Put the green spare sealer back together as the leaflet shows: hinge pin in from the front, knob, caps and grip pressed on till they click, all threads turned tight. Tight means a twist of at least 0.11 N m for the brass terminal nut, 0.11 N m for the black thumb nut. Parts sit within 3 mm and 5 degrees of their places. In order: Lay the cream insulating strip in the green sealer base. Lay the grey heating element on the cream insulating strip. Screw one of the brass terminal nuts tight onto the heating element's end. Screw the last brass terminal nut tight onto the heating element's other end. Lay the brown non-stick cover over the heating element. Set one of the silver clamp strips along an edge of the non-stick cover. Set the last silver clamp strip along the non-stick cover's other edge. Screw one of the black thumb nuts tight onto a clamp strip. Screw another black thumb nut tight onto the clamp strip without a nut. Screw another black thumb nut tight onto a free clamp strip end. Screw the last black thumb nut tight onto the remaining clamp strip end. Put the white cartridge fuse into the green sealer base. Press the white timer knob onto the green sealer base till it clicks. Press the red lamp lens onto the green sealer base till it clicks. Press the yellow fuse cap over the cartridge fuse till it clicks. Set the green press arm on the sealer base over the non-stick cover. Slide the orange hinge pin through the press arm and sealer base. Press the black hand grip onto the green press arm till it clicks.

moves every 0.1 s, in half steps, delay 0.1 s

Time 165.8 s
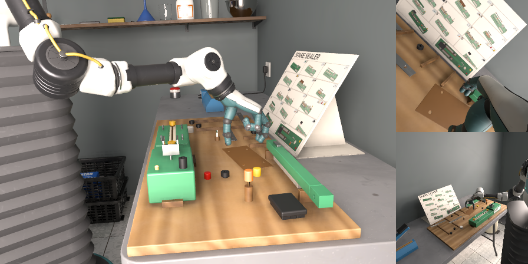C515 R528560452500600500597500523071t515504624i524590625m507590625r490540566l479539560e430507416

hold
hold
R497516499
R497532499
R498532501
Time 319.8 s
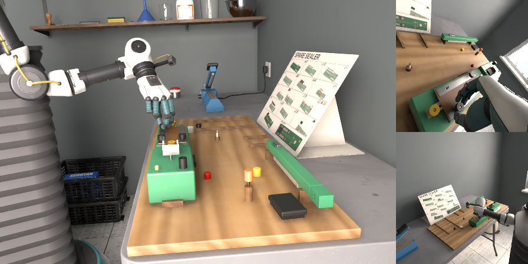C515 R473553476499600501562501422019t514528624i525562625m508564625r490542556l478542551e382519473

R497498499499374498500m499501501r500500503l501499506
R498496501502378499500r500500502
R499496503502384499500r500500502l501500504
R499496503502390499500m500499500l500500502
R498496501503394501500r500500502
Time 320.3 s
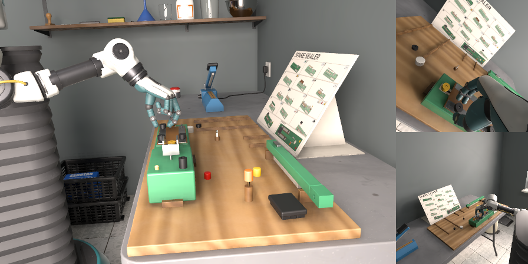C515 R473552476500600499599500516024t515527625i524566626m507567625r490540563l479540558e375518445

R498496501501398502500r500500502
R500498500501404502500r500500502
R500498500503408501500
R500500500503412501500
R500500500501410502500
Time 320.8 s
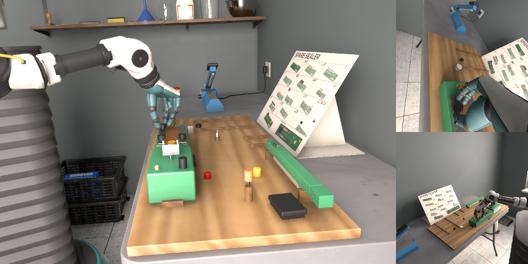C515 R473553476500600499551500586024t515527625i524566626m506566625r490540566l479539559e388506426

R501498502501406502500t500505500i500495500m500496500
R501496502501402502500t500506500i500493500m500495500
R499496503501400502500t500507500m500495500
R497494502499428503500t500506500i499493500m500495500
R497494502499466503500t500501499i499498499m500495500
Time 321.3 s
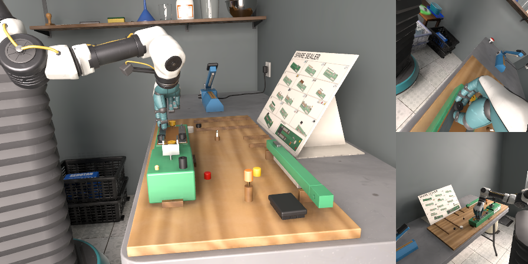C515 R474553476501600500472500596015t515531625i524562626m506562625r490540566l479539559e406503438

Rm500495500
Rm500497500
Rt501515496i499491498m499496498r500500499
Rt502526492i498486496m499491495r500500497l500500498
R497496499500502500500t503528490i498485495m499490494l501500497
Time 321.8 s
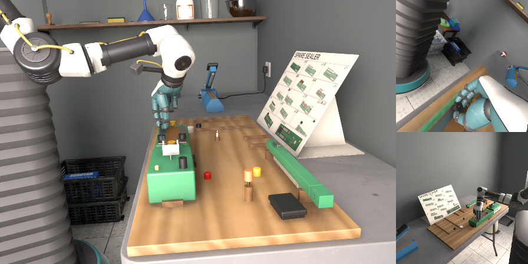C515 R473553476500600501458499591014t515531625i524561626m507558626r490540566l479539559e409503442

R497496499500532500500i497485495r500500497
R496498501499572498500t504525491m500490495r500500497l501501498
R496496501500594500500t506527489i496483493l500500498
R494496502500598500500t507530487i496481492m500490494r500500497l500500498
R495498503500594500500t508533485i496480491m499488493r500500497l500500498
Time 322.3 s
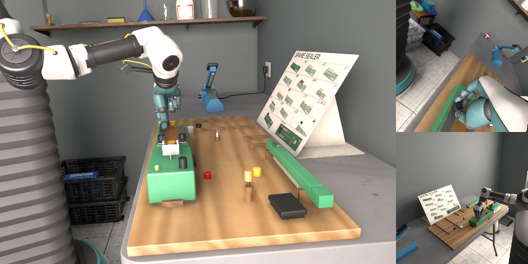C515 R474553476500600500497500600008t512535624i524559626m506556624r490540561l479540555e401504432

R495496503500592500500l500501498
R495496503502590499500t510533485i495481492m499488494r500501498l500501498
R496496505501592497500t512532485r500501498l500501498
R496496505499596498500
R496496505500602500500
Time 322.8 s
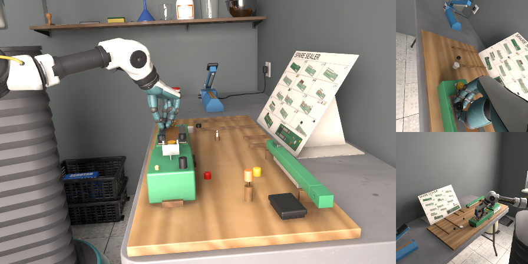C515 R473553476500600500570500572006t510536624i526557626m507556624r490541558l479541552e384509427

R497496507500608500500t513532485i494481492r499501499l500501499
R497496507499612498500
R500496507497616499500
R500496507498622501500t514533484i493480491r500502499
R501496509498624501500
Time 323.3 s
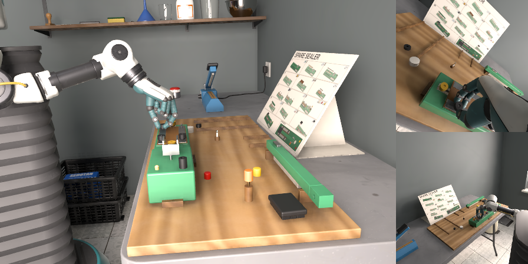C515 R473553475500600501599500487006t511536624i527557626m507556624r490542556l478542551e374520453

R503496508498626501500t514530487
R504496509498624501500t507514496i493493497m499495498r500499500
R506496508497618499500t500499500i499502500m500501500
R506494508497554499500t501497500i499504500m500503500
R503492505500466500500t501496500i500505500m501505500
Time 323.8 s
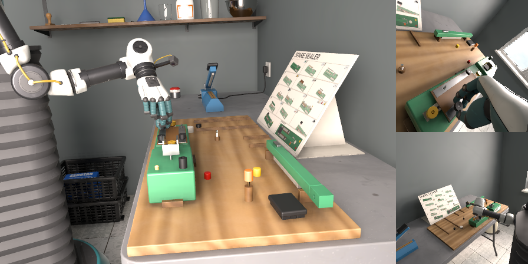C515 R472553476500600501546501411006t510535624i528556625m507556624r490543556l478542551e387517477

R502492503500402500500t504492500i499511500m500509500r500499504l500499501
R501492502500380500500t505493500i498508500m500509500r500499503l501498505
R498494501499374498500t504496500i497505500m499508500r500499507l500498504
R497496499502374499500t503500500i497500500m499501500r500499505l501498504
R496496501502378499500l500499504
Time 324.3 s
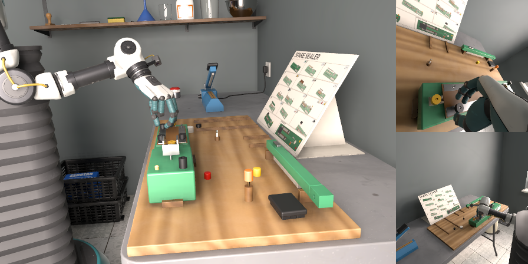C515 R473553476499600500581501442025t513527624i527567625m507567625r490541559l478540554e377521465

R498496501502382499500r500500502l501499504
R498498501502388499500i499500500r500500502l500500503
R498498501500392500500m500499501r500500502
R497498502500400500500r500500502
R499496503501404502500
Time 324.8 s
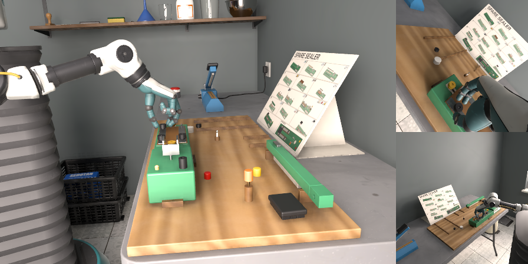C515 R473553476500600500592500540024t515527624i524566625m506567625r490540565l479539559e379514434

R501498502503408501500
R500500500503410501500
R499502498501408502500
R500498500501406502500i500499500m500498500
R501496502501402502500t500504500i500495500m500494500
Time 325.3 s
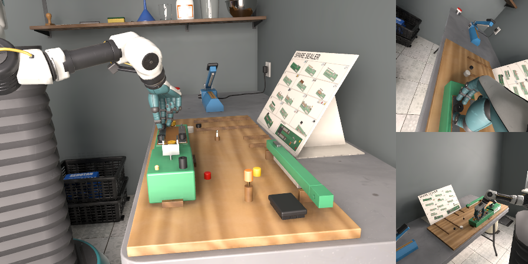C515 R473553476501600500526500597023t515527624i524566625m506566626r490540566l478539559e394505427

R499496503501398502500
R498496504501420502500t500504500i500495500m500494500
R497494502499458503500t500504500i500495500m500494500
R496496501i500499500m500494500
Rt500499500m500494500
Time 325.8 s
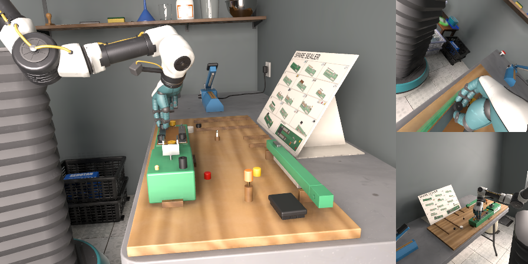C515 R474553476500600501458499591014t515531624i524561626m506558626r490540566l478539559e409503442

Rt501508498i499495499m500496498r500500499
R497498499500510500500t502518494i498490497m500492495r500500497l501500498
R497498499500544500500t503527489i498486495m499488492
R496498498499580498500t504529488i498486494m499487492r500500497l501501497
R494496499500598500500t504530486i497484493m499487492r500500497
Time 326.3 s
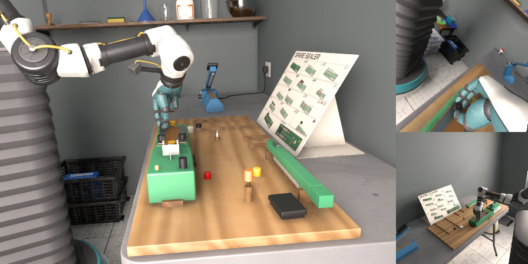C515 R474553476500600500468500595009t515533624i524559626m506556625r490540564l479539558e407503440

R494496502500598500500t506528487m500490494r500500497l501500498
R495496503500594500500t507529487i496482493m500489494r500500497l500500498
R495496503500592500500m500489495r500500497l500500498
R496496505502590499500
R496496505502592499500t508529487r500501497l500501498
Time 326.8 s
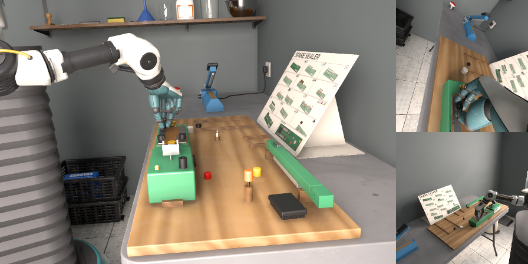C515 R474553476499600500548501587006t512535623i525559625m505553624r490540560l479540554e390506426

R496496505499598498500
R497496507499602498500
R497496507500608500500t509529487i495482492r499501499l500501498
R498496508500612500500
R500496507498618501500
